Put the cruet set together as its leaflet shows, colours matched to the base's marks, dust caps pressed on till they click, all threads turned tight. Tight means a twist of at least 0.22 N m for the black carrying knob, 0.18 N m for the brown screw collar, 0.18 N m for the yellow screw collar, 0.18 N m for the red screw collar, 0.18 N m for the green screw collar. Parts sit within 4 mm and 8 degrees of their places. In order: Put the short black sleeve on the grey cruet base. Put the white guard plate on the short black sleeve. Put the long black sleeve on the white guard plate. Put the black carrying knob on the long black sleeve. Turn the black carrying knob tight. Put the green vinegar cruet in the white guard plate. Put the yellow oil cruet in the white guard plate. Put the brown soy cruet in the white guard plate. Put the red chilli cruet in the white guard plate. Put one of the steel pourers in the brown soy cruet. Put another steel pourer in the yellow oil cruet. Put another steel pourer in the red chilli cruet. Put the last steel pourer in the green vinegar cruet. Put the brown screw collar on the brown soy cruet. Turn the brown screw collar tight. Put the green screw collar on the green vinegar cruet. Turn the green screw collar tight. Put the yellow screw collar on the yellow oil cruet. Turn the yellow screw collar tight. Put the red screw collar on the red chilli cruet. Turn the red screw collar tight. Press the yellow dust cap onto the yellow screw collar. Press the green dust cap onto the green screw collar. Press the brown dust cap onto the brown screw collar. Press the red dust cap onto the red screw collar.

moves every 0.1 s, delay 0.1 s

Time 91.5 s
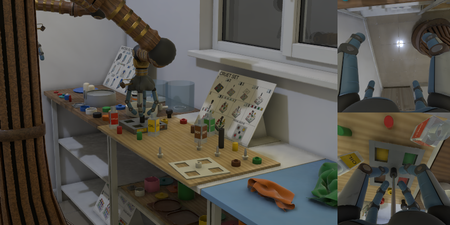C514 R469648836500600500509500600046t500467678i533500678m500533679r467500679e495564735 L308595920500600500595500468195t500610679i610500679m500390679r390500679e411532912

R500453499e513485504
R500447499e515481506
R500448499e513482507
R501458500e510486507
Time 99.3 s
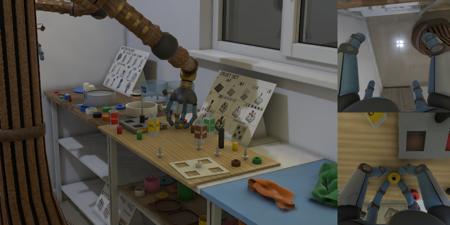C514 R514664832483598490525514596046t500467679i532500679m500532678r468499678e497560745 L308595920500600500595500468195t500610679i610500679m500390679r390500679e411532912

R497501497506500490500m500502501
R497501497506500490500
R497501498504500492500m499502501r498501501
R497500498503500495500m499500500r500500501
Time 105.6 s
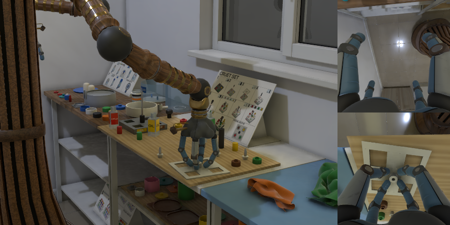C514 R530664698500600500527500596035t500472678i527500678m500526678r473500678e460545637 L308595920500600500595500468195t500610679i610500679m500390679r390500679e411532912

hold
Rt500500501i502500502m500501502r499500502
Rt500504501i497500501m500497501r503500501
Rm500495500r505500500
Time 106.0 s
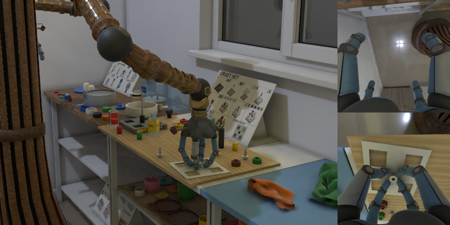C514 R530664698500600500527500596034t500473679i527500679m500526679r473500679e460545637 L308595920500600500595500468195t500610679i610500679m500390679r390500679e411532912

Rt500505500i495500500m500495500r505500500
Rt500506500i494500500m500494500r506500500
Rt500501499i499500499m500499499r501500499
Rt500506497i491500495m500491495r509500495
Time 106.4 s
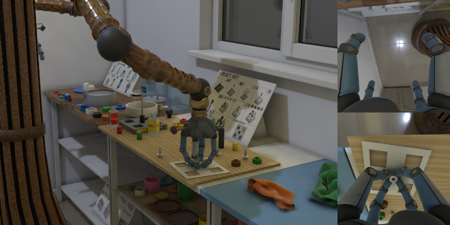C514 R530664698500600500527500596023t500479679i522500679m500521679r478500679e460544637 L308595920500600500595500468195t500610679i610500679m500390679r390500679e411532912

Rt500511493i484500490m500483490r517500490
Rt500510495i486500493m500485492r515500492
hold
R499497500t500509495
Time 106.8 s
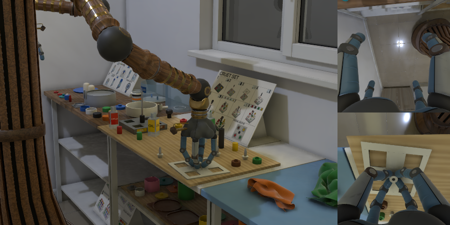C514 R530664698500600500527500596018t500481678i519500677m501519678r481500678e460545637 L308595920500600500595500468195t500610679i610500679m500390679r390500679e411532912

R499490501i487500493
R498483502m499487493
R494476510500499500500
R490471520t500510495i486501492m499485492r515499492
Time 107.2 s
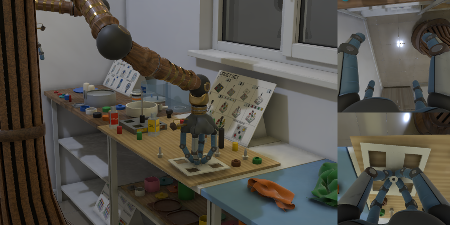C514 R529660699500600500527500596018t500481678i519500677m501519678r481500678e460543636 L308595920500600500595500468195t500610679i610500679m500390679r390500679e411532912

R486470531500498500500t500511494i484501491m499483491r517499491
R482473540500498500500t500513493i481501489m499481489r519499489
R479477545500498500500t500514492m499480488r520500488
R478480547i481501488
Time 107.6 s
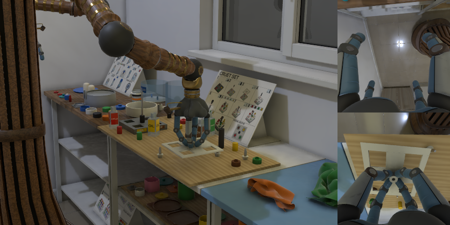C514 R524648712501600500524500597018t500481678i518500677m501518677r481500678e462541636 L308595920500600500595500468195t500610679i610500679m500390679r390500679e411532912

R479483547500498501500e520507517
R479484547500498501500e523507520
R478484547500498500500
R478484548500498500500
